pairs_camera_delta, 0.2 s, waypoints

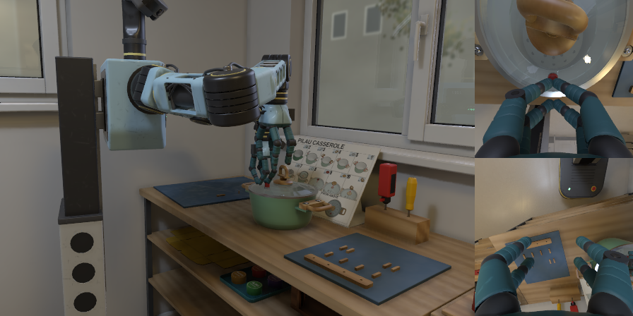R 92 -2 983, -1 99 16, -37 -16 92, 65, tips 19 -41 131, 19 40 131, -19 40 131, -19 -40 131. L 86 73 1291, -1 99 16, 58 14 -80, 0, tips 19 5 131, 19 -8 131, -19 -6 130, -19 6 130. Base. Camera 446, 1 -99 -16

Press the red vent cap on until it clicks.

R: position x=+0 y=+0 z=+1 rotation rx=+0.1 ry=-0.1 rz=+0.2 thumb thumb_x=+0 thumb_y=+0 thumb_z=+0 index index_x=+0 index_y=+0 index_z=+0 middle middle_x=+0 middle_y=+0 middle_z=+0 ring ring_x=+0 ring_y=+0 ring_z=+0 | L: position x=+0 y=-28 z=-3 rotation rx=+0.4 ry=-0.1 rz=-0.1 grip=+7 thumb thumb_x=+0 thumb_y=+12 thumb_z=+0 index index_x=+0 index_y=-10 index_z=-1 middle middle_x=+0 middle_y=-12 middle_z=+1 ring ring_x=+0 ring_y=+12 ring_z=+1 | base forward=+0 left=+0 turn_left=+0.0
